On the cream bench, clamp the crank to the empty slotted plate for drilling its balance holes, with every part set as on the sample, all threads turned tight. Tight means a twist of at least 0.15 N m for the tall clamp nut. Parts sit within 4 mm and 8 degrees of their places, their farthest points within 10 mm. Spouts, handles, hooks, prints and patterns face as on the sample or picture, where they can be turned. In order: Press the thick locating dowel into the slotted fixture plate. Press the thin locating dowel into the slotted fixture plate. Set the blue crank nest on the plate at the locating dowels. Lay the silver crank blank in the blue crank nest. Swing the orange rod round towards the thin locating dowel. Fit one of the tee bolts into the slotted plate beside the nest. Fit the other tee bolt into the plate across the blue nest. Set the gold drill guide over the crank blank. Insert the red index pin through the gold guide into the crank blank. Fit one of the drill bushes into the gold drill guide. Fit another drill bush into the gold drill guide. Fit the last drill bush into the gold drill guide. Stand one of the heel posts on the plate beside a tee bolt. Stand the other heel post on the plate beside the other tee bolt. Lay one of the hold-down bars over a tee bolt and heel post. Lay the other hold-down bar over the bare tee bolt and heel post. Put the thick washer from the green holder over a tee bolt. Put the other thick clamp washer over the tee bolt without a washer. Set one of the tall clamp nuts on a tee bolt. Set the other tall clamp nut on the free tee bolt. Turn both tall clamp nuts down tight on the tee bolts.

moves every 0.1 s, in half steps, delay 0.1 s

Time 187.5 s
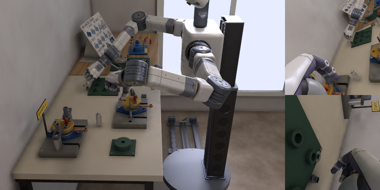C528 R418689652431571516478500403029t515516625i515577625m506543574r490541566l479539560e497622731 L476632509484595527548531418031t515476624i524430626m506430625r490460565l479461559e564624495

R502520500
R502532500t500506500i500495500
R502534500498502502500t500505500i500496500
R502530500t500505500i500496500
R500518502500500500500t500505500i500496500
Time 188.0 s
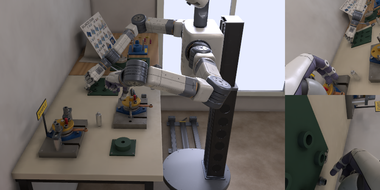C528 R419696652431571516477499403018t515524625i515571625m506543574r490541566l479539560e498629732 L476632509484595527548531418031t515476624i524430626m506430625r490460565l479461559e564624495

R500508500t500505500i500496500
Rt500505500i500496500
Rt500505500i500495500
Rt500505500i500495500
Rt500505500i500495500
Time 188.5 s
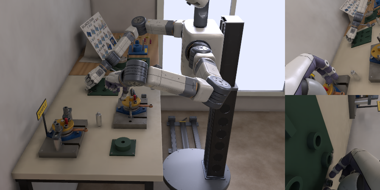C528 R419697652431571516477500403007t515532625i516565625m506543574r490541566l479539560e497629732 L476632509484595527548531418031t515476624i524430626m506430625r490460565l479461559e564624495

Rt500505500i500495500
Rt500503499i500497499
Rt501505498i501496498m500500498r500500498l500500498
Rt501504498m500500497r500500497
Rt501506498i501495499m500500497l501500497
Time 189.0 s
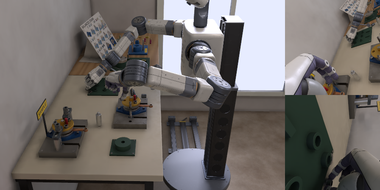C528 R419697652431571516477500403002t515535624i516561625m506543573r490541565l478539559e497629732 L476632509484595527548531418031t515476624i524430626m506430625r490460565l479461559e564624495

Rm500500497r499500497
hold
Rm500500497r500501498l500501498
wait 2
R500496502
R500490500t501506499i500494499
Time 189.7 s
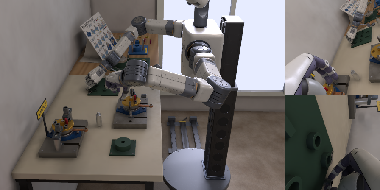C528 R419697652431571516477500403002t515536624i516561625m507544568r490541561l479540555e498629732 L476632509484595527548531418031t515476624i524430626m506430625r490460565l479461559e564624495

R498478496498504494500t501505499i500495499
R497470488497510486500
R494470476494518474500
R490478467491528459500
R486482463487534451500e477460430
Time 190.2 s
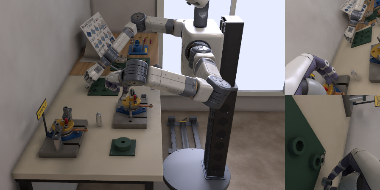C528 R419692649443580519468500405001t515536624i515561626m507543568r490541561l479540555e494618724 L476631509484595527548531418031t515476624i524430626m506430625r490460565l479461559e564624495

R487484459485536449500e478492434
R491492459482536447500
R491494461477534448500
R490498463475534452500
R490498463473534454500
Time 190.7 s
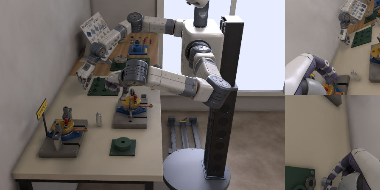C528 R417690639491598515442507419001t515536624i515561626m507543568r490541561l479540555e489622708 L476632509484595527548531418031t515476624i524430626m506430625r490460565l479461559e564623495

R490500465471534456500
R490502467467536458500
R490506467464536462500
R492510467460536461500
R492516467458534463500
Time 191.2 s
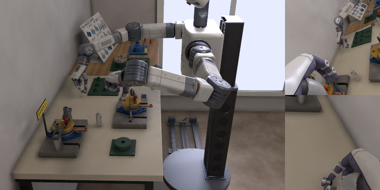C528 R416690629529594483423512437001t515536624i515561626m507543568r490541561l479540555e488633697 L476632509484595527549531418031t515476624i524430626m506430625r490460565l479461559e564623495

R494520472458534467500
R496522474462532471500
R495522480469526478500
R497522484481516485500
R499518490491508491500
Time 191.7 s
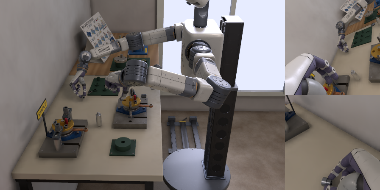C528 R416695621542572445412517455001t515536624i515561626m507543568r490541561l479540555e490644693 L476631509484595527548531418031t515476624i524430626m506430625r490460565l479461559e564623495

R500510496496504498500
hold
hold
hold
hold
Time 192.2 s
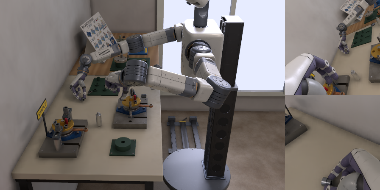C528 R416696620541571443411517457001t515536624i515561626m507543568r490541561l479540555e490645693 L476631509484595527548531418031t515476624i524430626m506430625r490460565l479461559e564623495

R498502500
R498506500496500498500
R500508500t500504499
R500508500498500498500
R500506500
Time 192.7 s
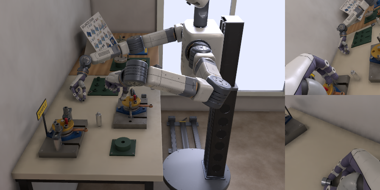C528 R415698620542569442412517456001t515536624i515561626m507543568r490541561l479540555e490646691 L476632509484595527548531418031t515476624i524430626m506430625r490460565l479461559e564623495

R500506498
R500506500
R500500500
hold
hold
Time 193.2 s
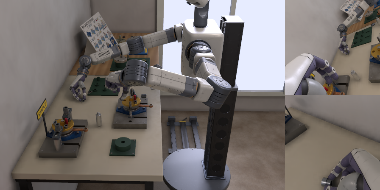C528 R415698620542569442412517456002t515535625i515560625m507543568r490541561l479540555e490647690 L476632509484595527548531418031t515476624i524430626m506430625r490460565l479461559e564623495

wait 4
R500498500t500502500i500498500
Rt500499500i500501500
Rt500497500i500503500
Rt500495500i500504500
R498498502t500487500i499512500m500500502r500500502l500500502
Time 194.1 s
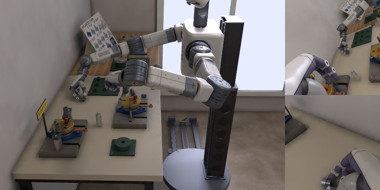C528 R415698620542569442412517456005t515533625i516562626m507543568r490541561l479540555e490646691 L476632509484595527548531418031t515476624i524430626m506430625r490460565l479461559e564623495

R496486506t500481500i499517500r500499503l500499502
R493474508504498502500i500516499m500501503r500498503l500499503
R496466506514498507500i500508499m500500504r500499503
R500468500525496514500i500502500l500500502
R502476494539496523500m500500503
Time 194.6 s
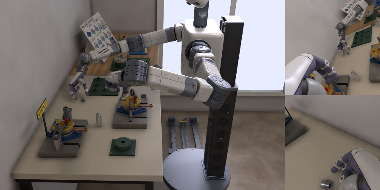C528 R414693621541574447412517457033t515514625i515581625m507544572r490540565l478539558e489641694 L476632509484595527548531418031t515476624i524430626m506430625r490460565l479461559e564623495

R507486488548494529500r500500501
R509490483552494532500i500499500
R509490481552494534500e494422476
R511492481554492534500e499430462
R511492483556492534500e503454456
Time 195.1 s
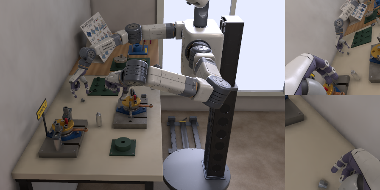C528 R415690619519597486410512458033t515513625i515580625m507544574r490540566l478539559e488624691 L476632509484595527548531418031t515476624i524430626m506430625r490460565l479461559e564623495

R513494483556492536500e501480452
R511496483556494536500e503500448
R509498483554494536500e506512446
R509498483552494536500e507522448
R509502485546494531500e507532452 Le502496502
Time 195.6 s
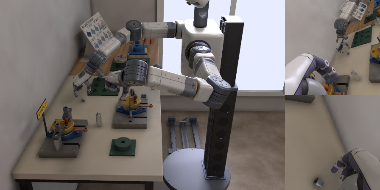C528 R417689617488593534410504457033t515513625i515580625m507544574r490540566l478539559e489624678 L476632509484595527548531418031t515476624i524430626m506430625r490460565l479461559e564624495

R509508489538494527500e507538458
R504512494525496518500e506534474
R502512496513498509500e505524486
R500508500
hold
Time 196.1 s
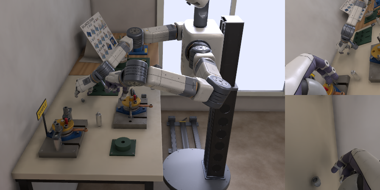C528 R418690615472579554411500454033t515513625i515580625m507544574r490540566l478539559e490631672 L476632509484595527548531418031t515476624i524430626m506430625r490460565l479461559e564623495

hold
hold
R500512500t500505500i500495500
R500522502502498500500e502522502
R500532500t500505500i500495500e504538500
R500536502500498500500t500505500i500495500e504542502
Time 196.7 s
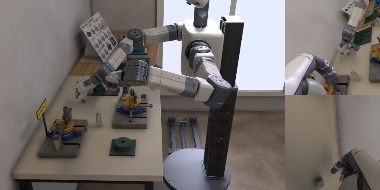C528 R418693616472579555411500454027t515517625i515576625m507544574r490540566l478539559e491635672 L476632509484595527549531418031t515476624i524430626m506430625r490460565l479461559e564623495

R500530500t500504500i500495500e504534500
R500518502t500505500i500495500e502524500
Rt500505500i500495500e502512502
R500502500t500505500i500494500
Rt500506500i500494500
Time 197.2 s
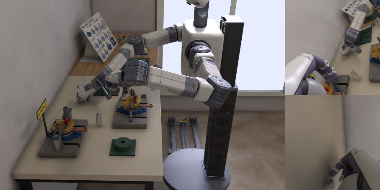C528 R418698616471579555412500453018t515524625i515569626m507544574r490540566l478539559e491640672 L476631509484595527548531418031t515476624i524430626m506430625r490460565l479461559e564623495

Rt500506500i500494500
Rt501506500i501493500
Rt501506500i501493500
Rt500506499i501492499
Rt500506499i501493499
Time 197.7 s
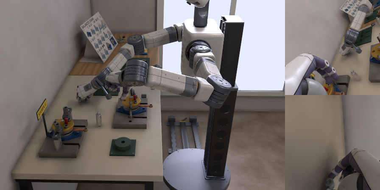C528 R418698616471579554412500453007t515532625i515563627m507544574r490540566l478539559e491640672 L476632509484595527548531418031t515476624i524430626m506430625r490460565l479461559e564623495

Ri501492498m500500499
Rt501508497i502488496m500500497r500501498l501500498
Rt501509497i502487496r500500497
Rt501511497m500500497l501501497
Rm500500497r500500497
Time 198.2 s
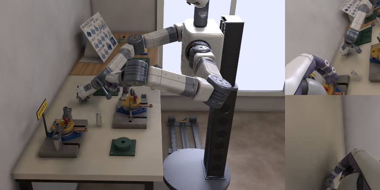C528 R418698616471579554412500453005t515532624i515560626m507544572r491540564l479539557e491640672 L476632509484595527549531418031t515476624i524430626m506430625r490460565l479461559e564623495

Rm500500497r500500497l500500498
Rm500500497l500500498
R500500500m500500497r499500497l500500498
R500494500
R502480500t502509498i502489497m500500497r500501497l500501498e499506510
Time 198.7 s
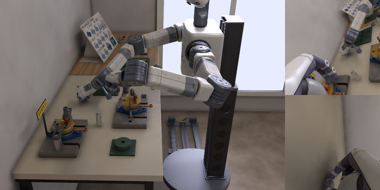C528 R418698616471579554412500453005t515532625i515560626m507544567r490540559l479540554e491640672 L476632509484595527549531418031t515476624i524430626m506430625r490460565l479461559e564623495

R504456498498498498500t501506498i501492498r500501499e497506518
R513440493492496493500i501493498m500500499r500502500l500501500
R523426487483492489500m500500501r500501501l500500501
R541432481473486480500m500500502r500501502l500499502
R556450472464480472500e490478561
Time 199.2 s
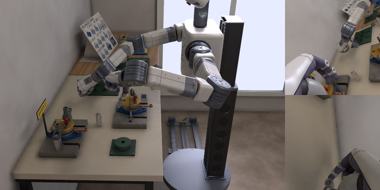C528 R421685613474585546414501449006t515532625i515560626m507544566r490542559l478541553e489637681 L476632509484595527548531418031t515476624i524430626m506430625r490460565l479461559e564623495

R564470466458478465500t501508498i501492498r500500501e494488560
R569480464456476463500t501509498e498504558
R571486463455476461500t501510498i502490498m500500499r500500499l501501499e503524550
R573486461453476459500t501511498i502489497m500500498r500500498
R573486461455476457500t501511497i502488496r500501497l500501498
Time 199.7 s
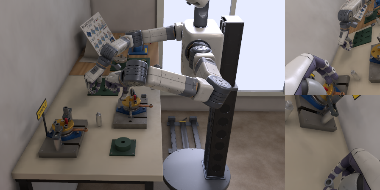C528 R439678603497600508427503432005t515532625i516561627m507544566r490542560l479541554e489640694 L476632509484595527548531418031t515476624i524430626m506430625r490460565l479461559e564623495

R569490462461476455500m500500498l500501498
R569492460463476451500m500501498r499501498
R567492458465476450500l500500499
R569490456465476448500t501510497i501490497
R571490457467474448500i501491497e512538467
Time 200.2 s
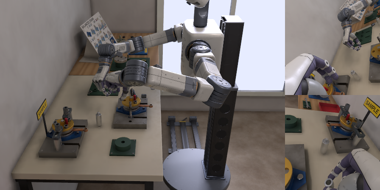C528 R459675592539590479445504417006t515532625i516560626m507545564r490543557l478542552e492652692 L476632509484595527549531418031t515476624i524430626m506430625r490460565l479461559e564623495

R567496458471476452500t501507498i501494498m500499501r500500501l501500501e508522470
R557500464475480458500m499499502r500499502l501499502e504510476
R540504475482486469500i501492498m499499503r500499503e503504484
R523508485489492481500i501493498l500499502e503502490
R510508495m500500502
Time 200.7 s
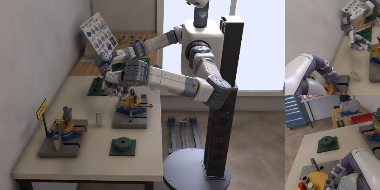C528 R474674583571564471462501408005t515532625i515561626m506544566r490542559l478541553e493655687 L476632509484595527548531418031t515476624i524430626m506430625r490460565l479461559e564623495

hold
R500500500
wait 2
R500500498
R502504496502500500500e496492500
R502506496e494488500
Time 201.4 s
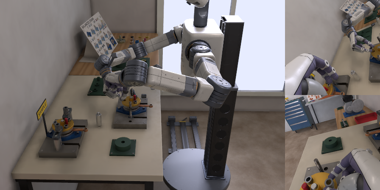C528 R475675582572563471462502407005t515532625i516561626m506544567r490542560l478540554e493655686 L476632509484595527549531418031t515476624i524430626m506430625r490460565l479461559e564623495

R500508498e496490504
R500510500e498492504
R500512502e498494504
Re498494504
hold
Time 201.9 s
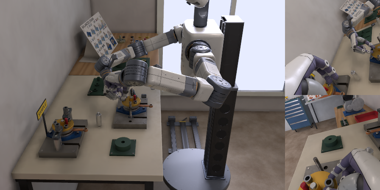C528 R475677582572563472462502407005t515532625i516561626m506544567r490542560l478540554e492653687 L476631509484595527548531418031t515476624i524430626m506430625r490460565l479461559e564623495

R500502500
hold
hold
Rt500503499i500496499
R498500500t499500500i500499500e498492502
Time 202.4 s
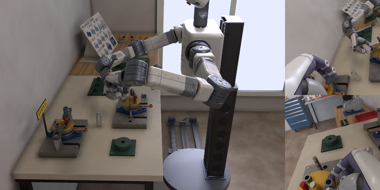C528 R475677582572563472462502407005t516532625i516561626m506544567r490542560l478540554e492653687 L476632509484595527548531418031t515476624i524430626m506430625r490460565l479461559e564623495

Rt500498500i500502500e496490500
R498498500t500496500i500504500
R496490502t500490499i499511499m500500502r500499502l500500501
R494482504500500502500t500492500m500499503r500498503l500500502e494482504
R494476506505498512500t500495500i500506500m500499504r500499505e491470507
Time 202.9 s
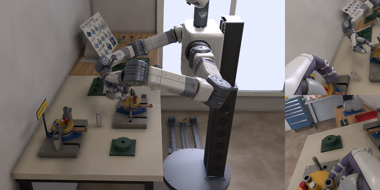C528 R475676582572563472462502407016t515525624i515568626m506544568r490541561l478540555e491650688 L476632509484595527548531418031t515476624i524430626m506430625r490460565l479461559e564623495

R497474508510494527500t500499500i500501500m500499504l501500502
R505478508515492543500m500500502r500500502
R514488507516490553500t500501500m500500502r500500502l500500502
R518492507518488555500
R518494507516488555500m500500502l500500501
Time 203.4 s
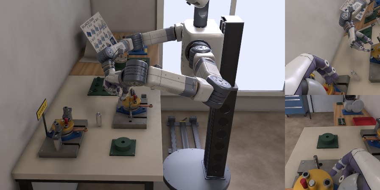C528 R475672584549586484468501405020t515522624i515572626m506543573r490540566l478540558e488637691 L476632509484595527548531418031t515476624i524430626m506430625r490460565l479461559e564623495

R518494507516488559500
R520498507514488557500e495430510
R516504507511490547500l501499501e500438506
R512512505508492535500e500462502 Le500502500
R506520502505496520500
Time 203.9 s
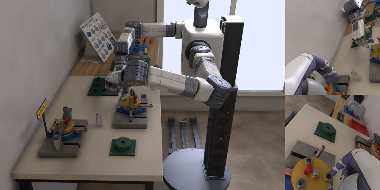C528 R477673587506600498477500403019t515523624i515571626m506543574r490540566l478540559e488622693 L476632509484595527548531418031t515476624i524430626m506430625r490460565l479461559e564624495

R502522500
R500526502
R500524502
R500524500
R498524500
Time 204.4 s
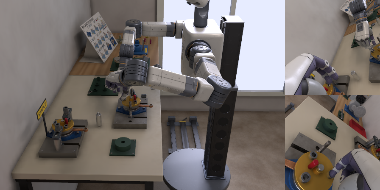C528 R478676587499600498478498402018t515523624i515569625m506543574r490540566l479539559e488623694 L476631509484595527548531418031t515476624i524430626m506430625r490460565l479461559e564623495

R498524502
Ri500504501
R498516502i499505501
R498506502i499506501
R498492500
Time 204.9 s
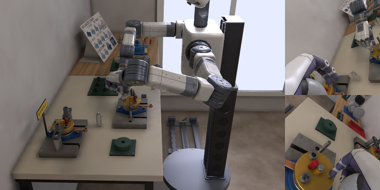C528 R478676587499600498478498402018t515523624i515569625m506543574r490540566l479539559e488624694 L476631509484595527548531418031t515476624i524430626m506430625r490460565l479461559e564623495

R498478500i499505501
R498472500i499504501
R500474500i500501501
Ri501498500
Ri501497499
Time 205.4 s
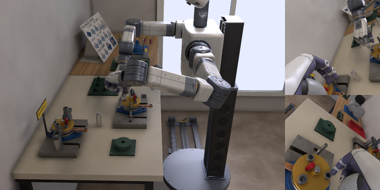C528 R478671587500600500478500402020t515523624i515574626m506543574r490540566l479539559e488621693 L476631509484595527548531418031t515476624i524430626m506430625r490460565l479461559e564623495

hold
hold
hold
R503492510 L493512514498498498500t500512500i500488500m500488500
R508486527498502500500 L482526531496494498500t500513500i500487500m500486500
R516476561496504502500e506484567 L466546556490492495500
